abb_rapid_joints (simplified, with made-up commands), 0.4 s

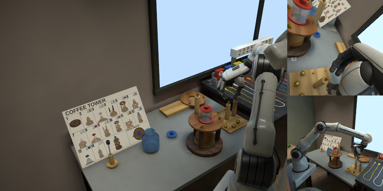R joints 70 38 71 6 98 -139, 382 -526 170, -1 0 -100, 87 50 -1, 32, tips 21 40 177, 34 93 178, 9 93 178, -14 57 94, -31 55 85. Torso joints 396. Base. Camera -84 663 935, 59 -62 -52, -75 -66 -7
MoveAbsJ [70.3,37.5,70.6,6.4,98.1,-138.9], v10, fine, tool0;
g_MoveTo 31.9;
Set_thumb [20.9,40.0,176.6];
Set_index [34.1,92.9,177.8];
Set_middle [9.3,93.5,177.7];
Set_ring [-13.7,56.9,93.9];
Set_little [-30.6,55.3,84.7];
Set_torso [396.3];
Set_base [0.0,0.0,0.0];

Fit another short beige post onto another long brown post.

MoveAbsJ [70.3,37.7,75.1,9.0,93.1,-139.6], v100, fine, tool0;
g_MoveTo 32.2;
Set_thumb [21.1,39.5,176.6];
Set_index [34.1,93.1,177.8];
Set_ring [-13.8,57.1,93.1];
Set_little [-30.4,55.3,84.8];
